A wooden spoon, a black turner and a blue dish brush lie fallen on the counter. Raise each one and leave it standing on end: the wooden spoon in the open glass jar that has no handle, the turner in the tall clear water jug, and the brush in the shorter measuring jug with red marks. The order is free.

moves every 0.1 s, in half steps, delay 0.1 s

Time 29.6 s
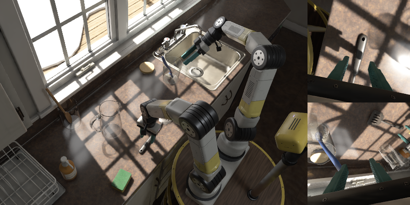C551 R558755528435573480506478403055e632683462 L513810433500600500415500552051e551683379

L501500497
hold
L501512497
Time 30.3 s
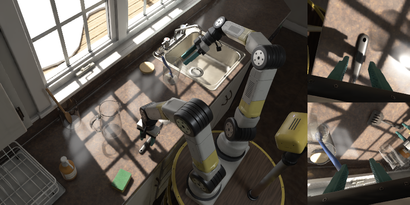C551 R558755528435573480506478403055e632683462 L513817433501600500415501552051e547684382

L502526499
L502512499
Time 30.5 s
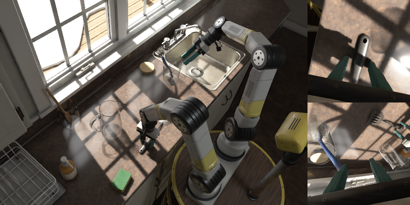C551 R558755528435573480506478403055e632683462 L513821433501600500415501552051e545686385

L501504497
hold
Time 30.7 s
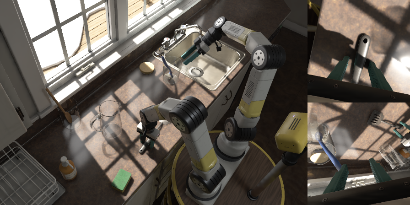C551 R558755528435573480506478403055e632683462 L513822433501600500415501552051e544686386

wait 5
L499500498500500500460
L499500498500500500460
L499500498500500500460
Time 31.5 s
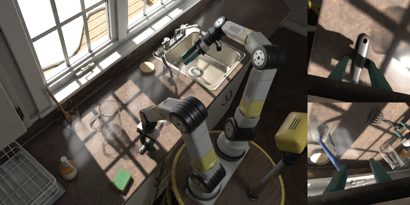C551 R558755528435573480506478403055e632683462 L513822433501600500415501552050e544686386

L501500497
L503500496500500500470
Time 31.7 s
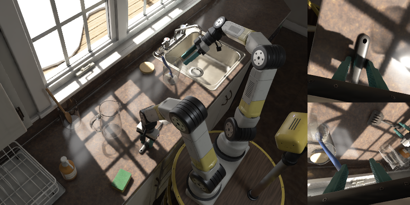C551 R558755528435573480506478403055e632683462 L513823433500600500415501552030e544686386

hold
L501494497
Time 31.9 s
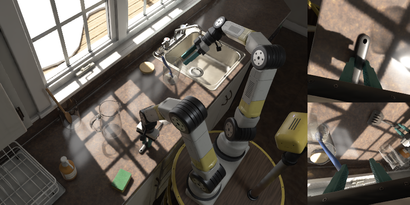C551 R558755528435573479506478403055e632683462 L513823433500600500415501552023e544686386

L501474497
L500448500499502503500
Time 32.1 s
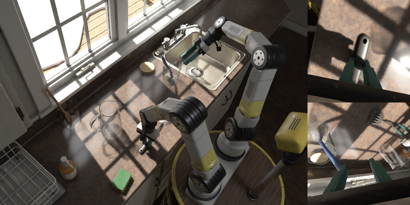C551 R558755528435573479506478403055e632683462 L513822433500600500415501552023e544686386

L497420502497504506500
L490402503493504508500
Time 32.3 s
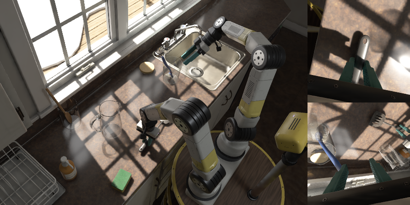C551 R558755528435573479506478403055e632683462 L513817433499600499415500553023e547685383

L484396504490506510500
L479396507487508514500
